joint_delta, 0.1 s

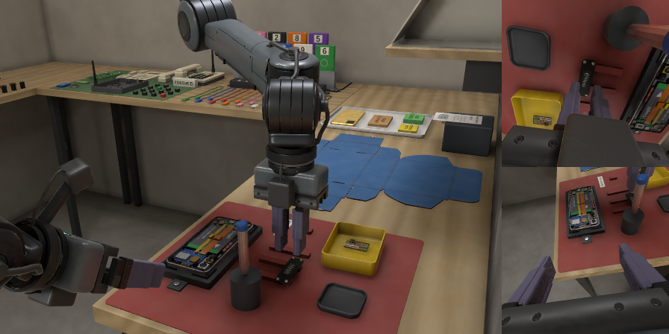R joints -11 40 -13 86 -72 7 168, 272 -216 103, 0 82 -57, 100 0 -1, 90. L joints 15 -3 -34 68 -37 -80 -20, 412 -12 58, 0 0 -100, -100 0 0, 18. Torso joints 707. Base. Camera 641 -583 426, -42 83 -37, 89 45 -2

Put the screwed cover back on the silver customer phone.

L505502490485508514500500 B500500500
